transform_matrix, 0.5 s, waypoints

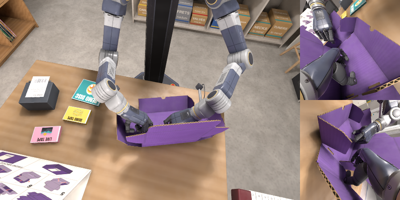R 556 -123 807, 53 3 -85, -6 100 0, 20, tips 17 22 106, 17 72 108, 6 43 74, -10 41 66, -22 39 60. L 513 46 772, 7 0 -100, -9 100 0, 27, tips 18 -19 109, 15 -78 111, 6 -43 75, -10 -40 66, -22 -39 59. Base. Camera 786 -120 1475, -50 6 -86, 3 100 5
right matrix: -0.846 -0.058 0.530 0.556 -0.048 0.998 0.032 -0.123 -0.531 0.002 -0.847 0.807; gripper: 0.020; thumb: 0.017 0.022 0.106; index: 0.017 0.072 0.108; middle: 0.006 0.043 0.074; ring: -0.010 0.041 0.066; little: -0.022 0.039 0.060
left matrix: -0.993 -0.092 0.075 0.513 -0.092 0.996 0.003 0.046 -0.075 -0.004 -0.997 0.772; gripper: 0.027; thumb: 0.018 -0.019 0.109; index: 0.015 -0.078 0.111; middle: 0.006 -0.043 0.075; ring: -0.010 -0.040 0.066; little: -0.022 -0.039 0.059
base: 0.000 0.000 0.000

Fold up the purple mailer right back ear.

right matrix: -0.849 -0.058 0.525 0.558 -0.051 0.998 0.028 -0.123 -0.526 -0.003 -0.851 0.801; gripper: 0.021; thumb: 0.016 0.021 0.106; index: 0.016 0.072 0.108; middle: 0.006 0.044 0.076; ring: -0.010 0.041 0.065; little: -0.021 0.039 0.059
left matrix: -0.994 -0.085 0.063 0.487 -0.085 0.996 0.003 0.084 -0.063 -0.003 -0.998 0.864; thumb: 0.017 -0.018 0.107; index: 0.016 -0.076 0.108; ring: -0.010 -0.040 0.067; little: -0.021 -0.039 0.059
base: 0.000 0.000 0.001
